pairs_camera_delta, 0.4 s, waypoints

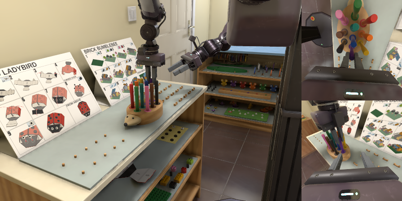R 103 -135 1172, -86 51 -6, -27 -34 90, 60. L 3 -83 1098, 3 93 37, -87 -15 46, 15. Base. Camera 468, -3 -93 -36

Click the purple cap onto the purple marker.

R: position x=-1 y=+0 z=+1 rotation rx=-0.3 ry=-0.2 rz=+0.3 | L: position x=+0 y=+12 z=+4 rotation rx=+0.0 ry=+0.3 rz=-0.2 grip=-15 | base forward=+0 left=+1 turn_left=+0.0
